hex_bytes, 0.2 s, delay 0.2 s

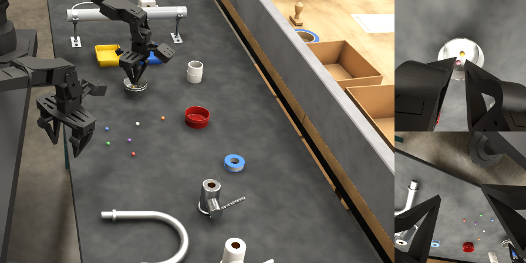R -219 848 1020, 0 100 1, -80 0 61, 66. L -96 939 1461, 0 100 -1, 41 1 91, 14. Camera 977, 6 61 79, 100 -9 0

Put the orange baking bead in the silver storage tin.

8008008008008008000126436EE7C781F655861A21
